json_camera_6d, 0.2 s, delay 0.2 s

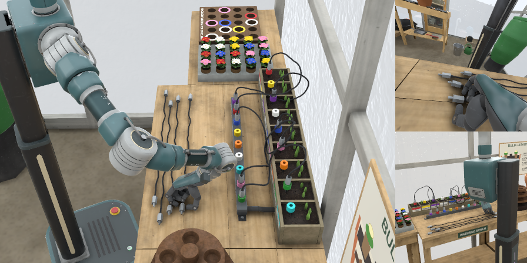R -48 243 1520, -9 93 37, -94 -20 27, 14, tips 18 27 106, 17 68 107, 6 43 75, -10 40 66, -21 40 60. Base. Camera 1192, -3 -74 -67
{"arm": {"position": [-0.048, 0.243, 1.520], "rotation": [-0.320, 0.322, -0.891, -0.943, -0.199, 0.266], "gripper": 0.014, "thumb": [0.018, 0.027, 0.106], "index": [0.017, 0.068, 0.107], "middle": [0.006, 0.043, 0.075], "ring": [-0.010, 0.040, 0.066], "little": [-0.021, 0.040, 0.060]}, "base": [0.000, 0.000, 0.000]}

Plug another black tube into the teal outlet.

{"arm": {"position": [-0.048, 0.246, 1.522], "rotation": [-0.314, 0.324, -0.892, -0.946, -0.188, 0.265], "gripper": 0.007, "thumb": [0.018, 0.031, 0.107], "index": [0.018, 0.062, 0.107], "middle": [0.006, 0.044, 0.074], "ring": [-0.010, 0.040, 0.066], "little": [-0.021, 0.040, 0.059]}, "base": [0.000, 0.000, 0.000]}
